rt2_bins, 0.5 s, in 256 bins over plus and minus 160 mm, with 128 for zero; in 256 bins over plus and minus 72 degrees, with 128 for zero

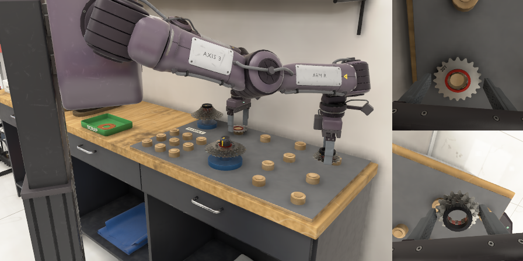R 644 -115 912, 0 0 -100, -55 -84 0, 73. L 597 404 826, 0 0 -100, -86 -51 0, 90. Base. Camera 7 -915 1355, 27 89 -36, 95 -30 -2

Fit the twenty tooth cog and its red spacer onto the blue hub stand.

0 128 128 128 128 128 128 108 128 128 125 128 128 128 92 128 128 128
